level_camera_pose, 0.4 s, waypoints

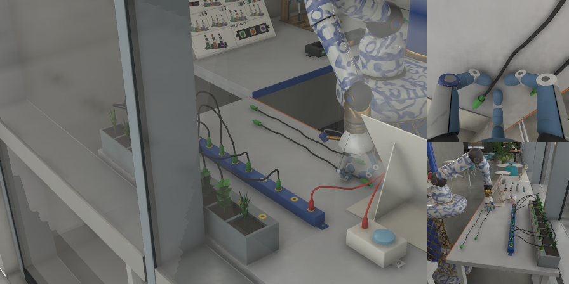R 349 1016 1667, 0 100 0, 77 0 64, 25, tips 0 -21 131, 17 10 131, -17 10 131. Base. Camera 1013, -2 47 88, 100 5 0
R587754667500600500577500564025t500500500i500500500m500500500 B500500500

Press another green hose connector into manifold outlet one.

R587755666500600500577500564017t500504502i497498501m504498501
